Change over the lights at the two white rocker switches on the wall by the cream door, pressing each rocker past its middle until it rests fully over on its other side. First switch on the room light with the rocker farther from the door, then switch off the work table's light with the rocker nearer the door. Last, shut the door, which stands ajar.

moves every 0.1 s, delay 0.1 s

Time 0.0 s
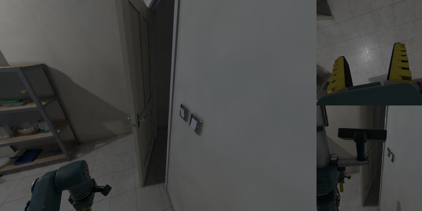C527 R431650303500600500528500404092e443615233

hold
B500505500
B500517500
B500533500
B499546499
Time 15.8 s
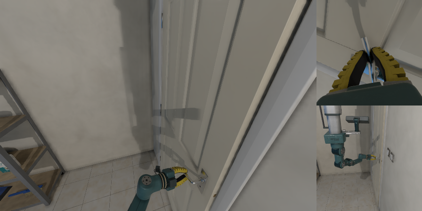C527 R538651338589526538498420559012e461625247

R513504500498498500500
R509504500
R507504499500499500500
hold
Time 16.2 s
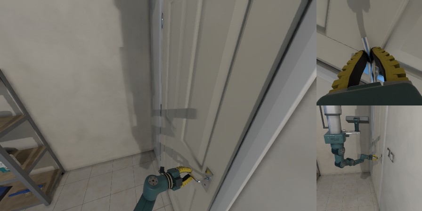C527 R543652339588526540495421561012e464624249

R504503499
hold
hold
R503500501505501502500
R503497502511501504500
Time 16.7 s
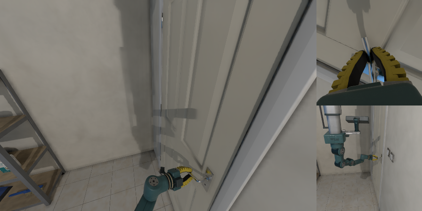C527 R543652339587526541494421561012e465624248

R502494503516500505500
R502493503518500506500
R502493503518500506500
R503492502519501506500
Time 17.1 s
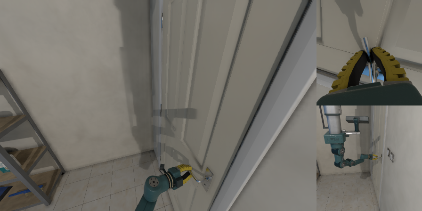C527 R543648340586523546500410544013e464626247

R503492502519501507500
R503493501518501507500
R503494500516500505500
R503496500513500504540
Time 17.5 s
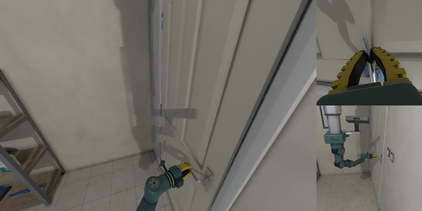C527 R543643341584516552509402517013e464629244

R502499499508501503540
R500501499504501502540
R496499499502501500540
R494499497501500500540
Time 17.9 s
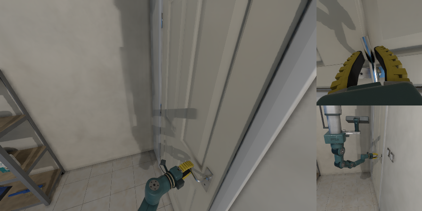C527 R543642341584514553512401508034e464630244

R488498493500500500540
R480496487500500500531
R469496481
R462494476
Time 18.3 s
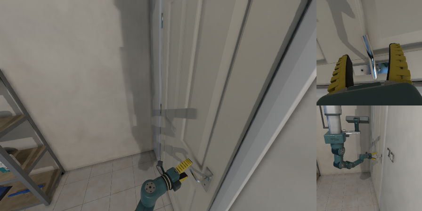C527 R536641337584514553512401507092e459632237

R460494475
R462494476
R470495481
R478496486
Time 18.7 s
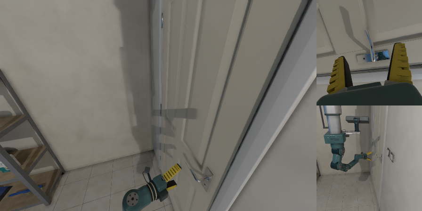C527 R521639328584514553512401508092e454633226

R489497493
hold
hold
hold
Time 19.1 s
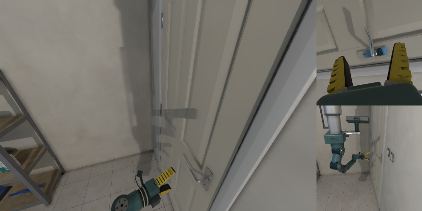C527 R515637324584514553512401507092e452633222

hold
hold
hold
hold
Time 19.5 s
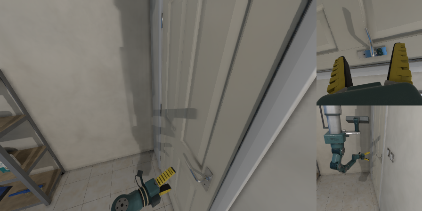C527 R515638324584514553512401507092e452633222

hold
hold
hold
hold
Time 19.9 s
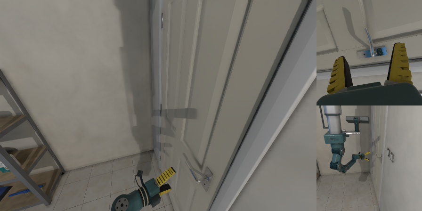C527 R515638324584514553512401507092e452633222

done
